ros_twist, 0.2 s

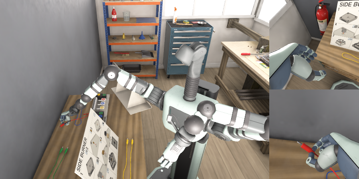R 487 -634 948, 42 7 -91, 19 -98 2, 0, tips 14 29 91, 16 44 92, 6 38 52, -9 36 47. L 411 80 1169, -23 -44 -87, -94 -12 31, 44, tips 12 -11 104, 17 -67 105, 3 -68 105, -11 -68 102. Base. Camera 881 337 1839, -63 -55 -55, -66 75 -1

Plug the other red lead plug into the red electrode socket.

right_twist: {linear: {x: -0.144, y: -0.042, z: 0.077}, angular: {x: -0.34, y: 0.66, z: 0.16}}
right_gripper: {position: 0.000}
right_thumb: {thumb_x: 0.000, thumb_y: 0.000, thumb_z: 0.000}
right_index: {index_x: 0.000, index_y: 0.000, index_z: 0.000}
right_middle: {middle_x: 0.000, middle_y: 0.000, middle_z: 0.000}
right_ring: {ring_x: 0.000, ring_y: 0.000, ring_z: 0.000}
left_twist: {linear: {x: 0.001, y: -0.002, z: 0.000}, angular: {x: 0.00, y: 0.00, z: 0.00}}
left_gripper: {position: 0.044}
left_thumb: {thumb_x: 0.000, thumb_y: 0.000, thumb_z: 0.000}
left_index: {index_x: 0.000, index_y: 0.000, index_z: 0.000}
left_middle: {middle_x: 0.000, middle_y: 0.000, middle_z: 0.000}
left_ring: {ring_x: 0.000, ring_y: 0.000, ring_z: 0.000}
cmd_vel: {linear: {x: 0.000, y: 0.000}, angular: {z: 0.00}}
